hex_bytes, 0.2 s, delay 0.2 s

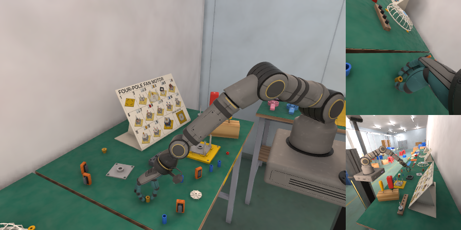R -79 560 596, 0 100 0, -100 0 -2, 17, tips 13 25 104, 20 54 105, 5 55 105. Base. Camera 577, 0 40 92, 100 -1 0

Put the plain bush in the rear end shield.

800800800800800800E8980282180B8017F08008007EF7FC800800800
